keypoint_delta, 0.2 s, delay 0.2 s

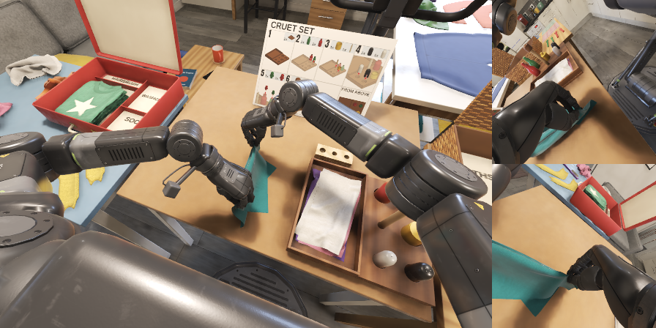R 19 525 426, 2 100 -1, -93 2 37, 0, tips 15 41 125, 21 52 126, 4 50 127, -13 47 122, -27 49 109. L -34 533 229, 2 100 -1, -93 2 37, 0, tips 15 -45 121, 20 -57 125, 4 -55 124, -13 -53 122, -28 -54 109. Base. Head 20 54. Camera 609, -1 84 55, 100 1 0

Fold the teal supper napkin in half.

R473529510507500500499501503t503524490i499487495m501492496r500500500l500500500 L465525513506500497506500497t502490496i500510496m500502499r500499500l500500500 B500500500 E499500
